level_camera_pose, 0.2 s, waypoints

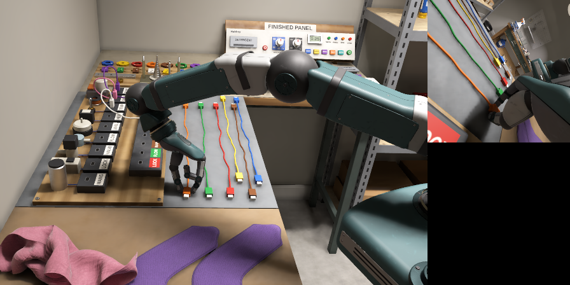R -28 593 821, -1 95 -32, 100 0 -3, 5, tips 15 32 124, 16 61 125, 7 44 67. Base. Camera 608, 3 49 87, 100 -6 0
R493648455499595468600500497005t500500500i500500500m500500500 B500500500

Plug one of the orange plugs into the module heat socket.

R493647455499595468600500497000t501506498i501494498m500500498
